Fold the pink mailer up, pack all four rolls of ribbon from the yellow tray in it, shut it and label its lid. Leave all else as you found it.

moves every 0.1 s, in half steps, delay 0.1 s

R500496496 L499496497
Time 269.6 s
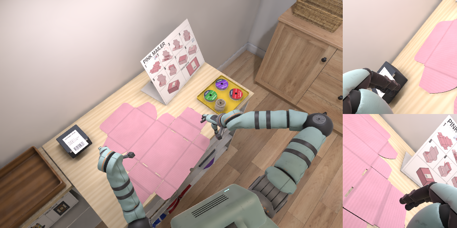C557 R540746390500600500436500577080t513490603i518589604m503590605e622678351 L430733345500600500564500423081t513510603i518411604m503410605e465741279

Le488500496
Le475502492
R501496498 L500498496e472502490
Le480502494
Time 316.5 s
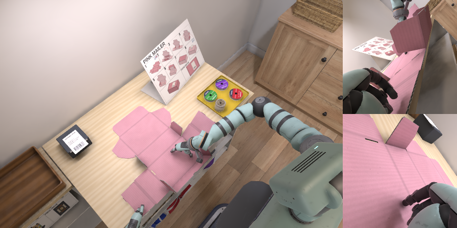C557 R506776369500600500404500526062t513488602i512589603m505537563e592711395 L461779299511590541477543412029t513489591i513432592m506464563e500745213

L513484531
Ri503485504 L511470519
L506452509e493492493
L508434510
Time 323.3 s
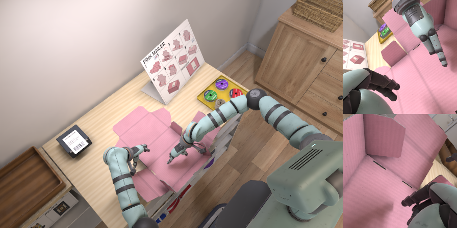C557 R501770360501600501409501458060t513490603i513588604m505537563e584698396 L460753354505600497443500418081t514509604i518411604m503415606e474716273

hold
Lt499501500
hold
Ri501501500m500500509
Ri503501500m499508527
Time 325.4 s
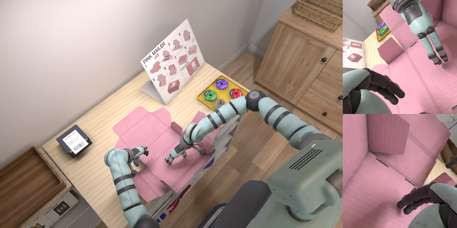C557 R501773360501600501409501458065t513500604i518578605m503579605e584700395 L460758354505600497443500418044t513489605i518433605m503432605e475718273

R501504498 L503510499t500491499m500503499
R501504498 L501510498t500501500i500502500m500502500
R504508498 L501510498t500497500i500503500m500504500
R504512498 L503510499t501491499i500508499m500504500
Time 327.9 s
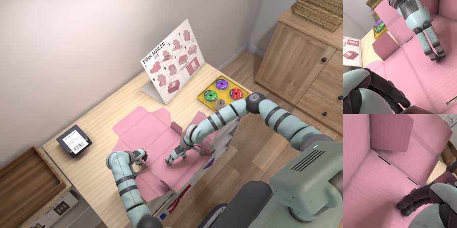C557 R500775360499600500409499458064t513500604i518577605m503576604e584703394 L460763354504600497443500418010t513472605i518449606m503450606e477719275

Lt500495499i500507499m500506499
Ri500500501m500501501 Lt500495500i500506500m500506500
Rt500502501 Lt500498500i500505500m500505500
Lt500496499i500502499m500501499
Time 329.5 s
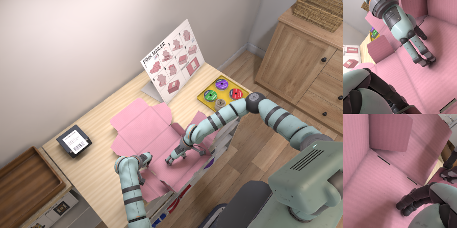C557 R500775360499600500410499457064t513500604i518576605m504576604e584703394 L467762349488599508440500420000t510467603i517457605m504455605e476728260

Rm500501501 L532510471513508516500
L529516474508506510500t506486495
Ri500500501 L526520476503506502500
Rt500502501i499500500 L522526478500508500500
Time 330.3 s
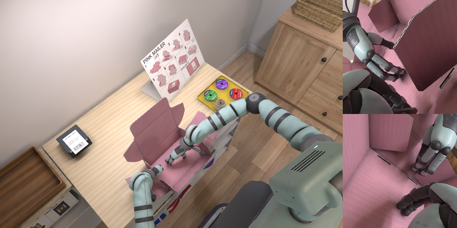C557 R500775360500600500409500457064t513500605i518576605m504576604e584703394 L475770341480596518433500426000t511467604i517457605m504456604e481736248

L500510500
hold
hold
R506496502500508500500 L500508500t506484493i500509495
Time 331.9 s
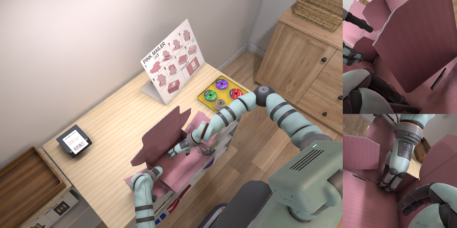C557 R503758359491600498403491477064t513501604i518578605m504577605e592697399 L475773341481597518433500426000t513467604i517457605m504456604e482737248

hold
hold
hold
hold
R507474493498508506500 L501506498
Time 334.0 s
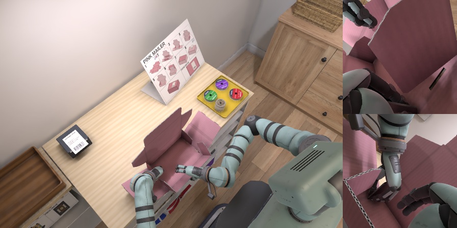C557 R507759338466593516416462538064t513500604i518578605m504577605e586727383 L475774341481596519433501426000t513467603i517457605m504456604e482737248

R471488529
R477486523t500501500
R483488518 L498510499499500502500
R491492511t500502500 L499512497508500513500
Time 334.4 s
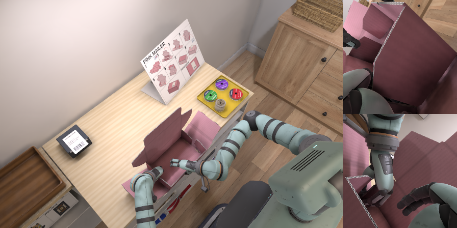C557 R502757344466593516415462538066t513499604i518578605m504577605e585722385 L475774341480596519433500426000t513466603i517457605m504456604e482737248

Rt499503501 L502512497517498521500
R500498500t499504501 L502512497522498524500t503484494
L501512496522500524500
Rt499505500 L499510497513500516500
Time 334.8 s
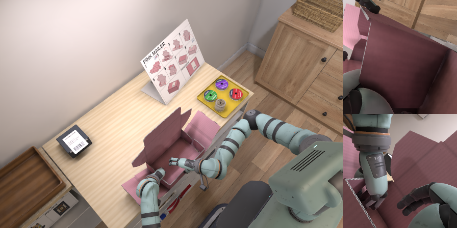C557 R501756344466593516415462538065t513499605i518578605m504577605e585722385 L475774341464587533433501426000t513467604i517457605m504455605e487743241

Lt501484493
Rt500504500
R500498500
hold
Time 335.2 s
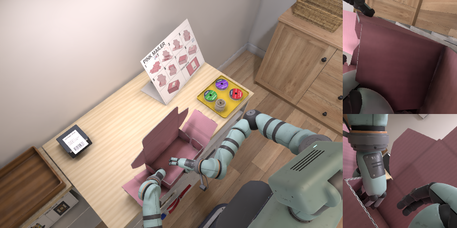C557 R501757344466593516415462538063t512502604i518578605m504577605e585722385 L475774341463587533433500426000t514466603i517456605m504456605e487743241

hold
R498498499
hold
Rt501501500
hold
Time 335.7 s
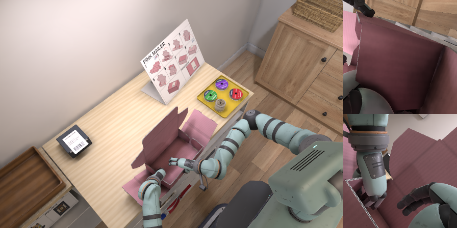C557 R501757344466593516415462538063t512502604i518578605m504577605e585722385 L475774341463587533433500426000t514466603i517456605m504456605e487743241

hold
R517494499500490500500
R536488500500480500500
R553484507498472499500t500499500e549454549
R567480518499468497500e565436558
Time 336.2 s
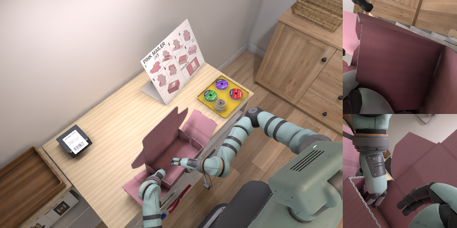C557 R506755344464593512412462529062t513503604i518578605m504577605e591717392 L475774341464587533433500426000t513466603i517456605m504456605e487743241

R573472539499468494500e584418561
R575468557500468493500e599402557 L501512498
R575468565501470491500e608394544
R574466566499470490500
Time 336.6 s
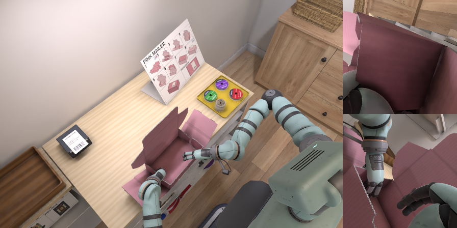C557 R522750353466594504406466506063t513502604i518578605m504577605e612697404 L476774341464587533433500426000t513466603i517456605m504456605e487743240

R574464566499470490500
R574466566499470490500
R570468564499470490500
R565468561499472490500
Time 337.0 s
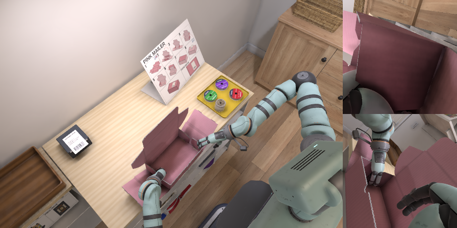C557 R539743368472596497405472484063t513502604i518578605m504577605e634674403 L476774341463587533433500426000t513466603i517456605m504456604e487743240

R549472550500480493500
R532478536499486497500
R525482531499488497500e477418477
R527482532501488496500e493448481
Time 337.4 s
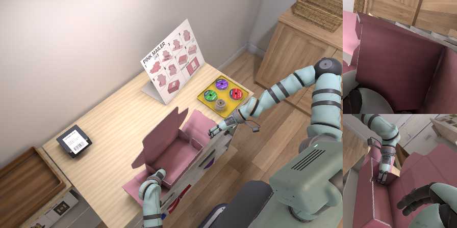C557 R549738378475597493408474471063t513502604i518578605m504577605e636653397 L476774341463587533433500426000t513466603i517456605m504456604e487743241

R530488534502486494500e513478487
R530496559501478496500e514504497
R526504587499472497500e502522508
R511516599497470501500e481540521 L498512499
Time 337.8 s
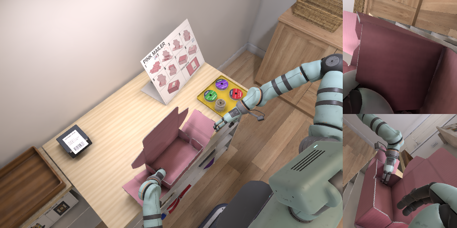C557 R556736389478597490413476458063t513502604i518578605m504577605e639653396 L476774341463587533433500426000t513466603i517456605m504456605e487743241

R495524600498470503500e460558531
R489528599498472503500e446560531
R488534593497474505500
R483552573497480505500
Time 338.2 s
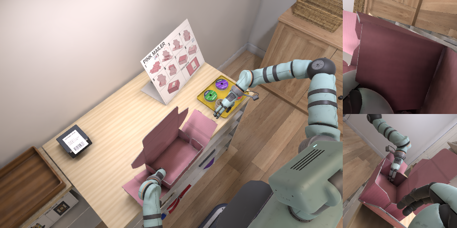C557 R556742411479596482425473440063t513502604i518578605m504577605e627666403 L476774342463587533433500426000t513466603i517456605m504456604e487743240

R479570549501486503500
R482572524502494501500 L499508497
R483560503501500503500 L499506497506500506500
R483532489496500507500 L499504497506500509500
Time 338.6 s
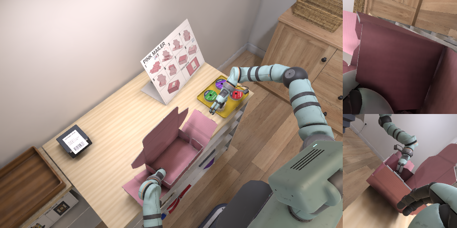C557 R552757421479595478432470434063t513502604i518578605m504577605e615681405 L476774342463587533433500426000t513466603i517456605m504456604e487743240

R483510479489500512500 L499502497506500509500
R475502469482502519500 L499500497507500507500
R470498463479502524500 L499500497
R464492457478500526500
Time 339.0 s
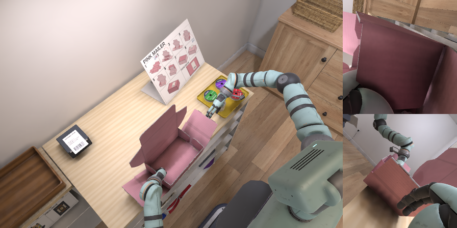C557 R547760415468590469436455438063t513502604i518578605m504577605e614688405 L476773342460585535433500425000t513466603i517456605m504456605e488743239

R460486452476500525500 L499502497
R458482448478500522500
R456480447483500518500
R456480447488500514500e485508497
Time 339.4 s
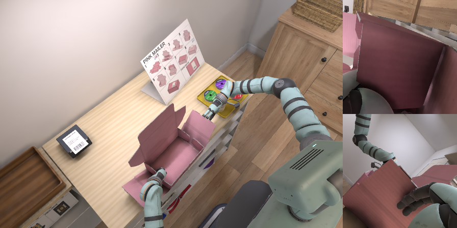C557 R537757405454576455445435447063t513502604i518578605m504577605e612693404 L475773341460584536433500425000t513466603i517456605m504456605e488743239

R460480449489500512500e482504498
R467484459492500509500m500501500 L499508497
R475490469 L499512497498500499500
R480492472498500503500 L498516499497500498500
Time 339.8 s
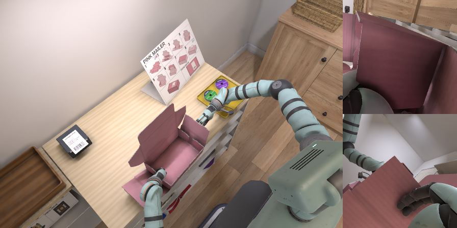C557 R529753395448569450450428452063t513502604i518578605m504577605e609694404 L475773341460585535433500425000t513466603i517456605m504456605e488743239

R479494474 L498518499498500499500
R472498467 L498516499500500500500
R466502461
R466512461
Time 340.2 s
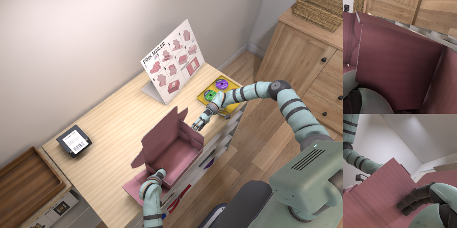C557 R523753388447568449451427452063t513502604i517577605m504578605e607695403 L476774342463587533433500425000t513466603i517456605m504456604e487743240

R468520462501500498500
R471520468508502491500
R476514474517500482500
R479506481523500477500
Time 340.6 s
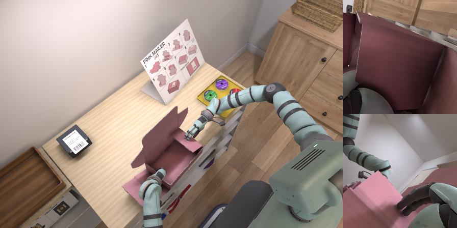C557 R517757381450572452448431450063t513502604i518578605m504578605e602695403 L476774342463587533433500425000t513466603i517456605m504456604e487743240

R483502486525500473500
R486502488525500473500
R488502489525500473500
R489502491528500473500m499499500
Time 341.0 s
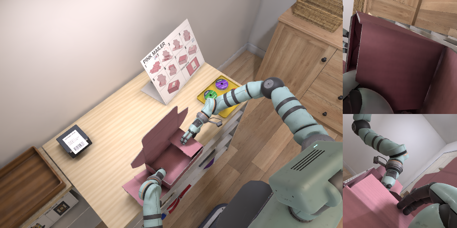C557 R514759379466588466437452439065t513501604i518578605m504579605e596684402 L476774341463587533433500425000t513466603i517456605m504456604e487743240

R491504492528500473500
R493508493525500473500
R492510494525500473500m500499500
R493512496525500473500
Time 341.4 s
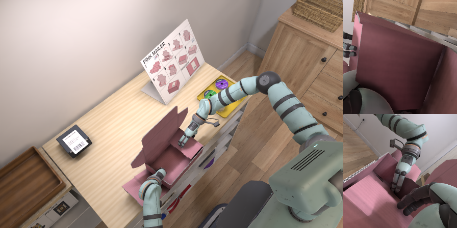C557 R513761378484598485430478432065t513501604i518578605m503578605e585673397 L476774341463587533433500425000t513466603i517456605m504456604e487743240

R494512494524500475500
R496516495517500482500
R498520499508500491500
R500514500m501499501
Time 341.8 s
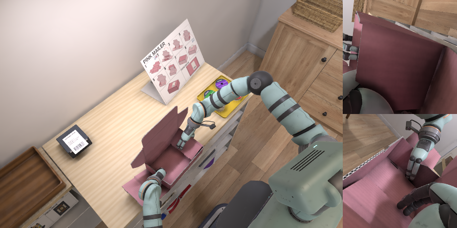C557 R512765378499600499428499431065t513500604i518578605m503578605e576668391 L475774341463587533433500425000t513466603i517456605m504456604e487743241

hold
Rt500502501
hold
Ri500496500
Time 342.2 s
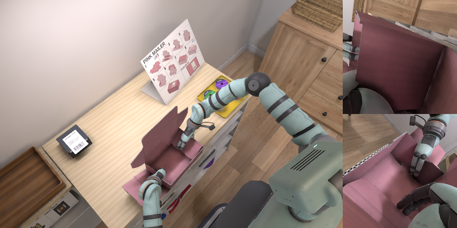C557 R512766378500600500428500431065t513500605i518578605m504578606e576668391 L476774341463587533433500425000t513466603i517456605m504456604e487743240

R503502499t500500499i500494500m500500499
R505506503t500499500
R507508504500498500500t500505501m500498500
R508508506t500506501i500495501
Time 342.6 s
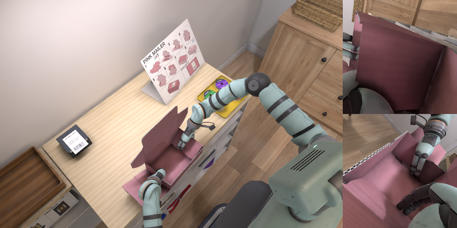C557 R513767379500600500428500430064t513500605i517575605m504578605e576669392 L475774341463587533433500425000t513466603i517456605m504456604e487743240

R507510507500498500500t500508500i500494500m500497500
R506510506500496500500t500505500
R506508506t500503500i500495500m500498500
R506508506501496498500t500504500i500494500m500496500
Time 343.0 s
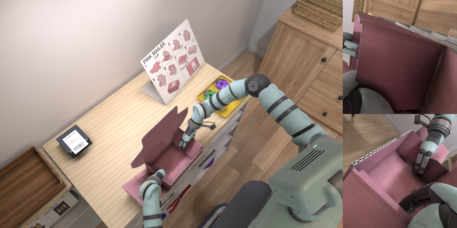C557 R514769380500600500430499429054t513507605i517572605m504575605e577672392 L476774341463587533433500425000t513466603i517456605m504456604e487743240

R505506503i500494500
Ri500494500
R502500501t500503499i500494500m500497500
Rt500504499i500493500m500496500
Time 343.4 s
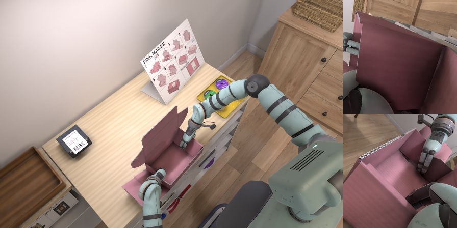C557 R515770381500600500431500428046t513511605i517569605m504572605e577672392 L476774341463587533433500425000t513466603i517456605m504456604e487743240

R500498500t500504499i500493500m500496500 L500498500500500500500
Rt500504500i500493500m500496500
Rt500504500i500493500m500496500
Rt500504500i500493499m500496500
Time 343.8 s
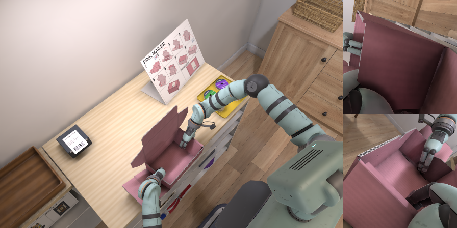C557 R515771381500600500431500428038t513515604i517565606m504567605e577672392 L475774342464587532433500425000t513466603i517456605m504456604e487742241

Rt500505500i500493499m500496500
Rt500506499i500493499m500496500
Rt501508498i500493499
Rt501510498i500493499m500496499
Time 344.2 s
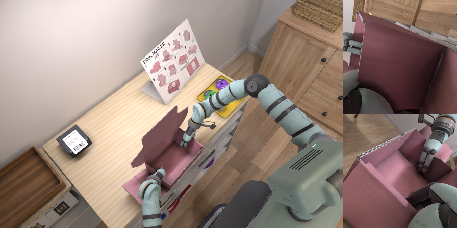C557 R515770381500600500431500428032t513516604i517560605m504562605e577672392 L475774342464587533433500425000t513466603i517456605m504456604e487742240

R502498497t501511498i500493499 L501502498t503479490i499515493m500507496
R506502499t501511498i500492499m500497499 L501508498504500505500t504472485i499519490m500509495
R509504501500498500500t501512498i500492499m500497500 L502512497506502506500t504472484i499520489
R508506503t501512497i500492498m500497499 L501512496504502505500m500509495
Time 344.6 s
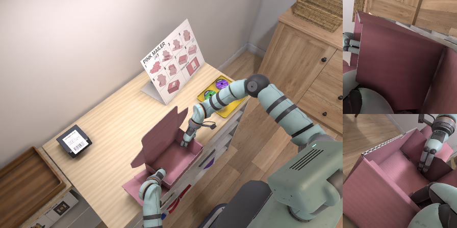C557 R516771381500600500431500428025t513521603i517558605m504559604e577672393 L476774342462586534433500426000t513466603i517456605m504456604e487743240

R507508504500498500500t501512497i500490497m500496499
R507506504t501512497i500488497m500495499
R508504506t501513497i500487497
R507502507i499487497m500495499
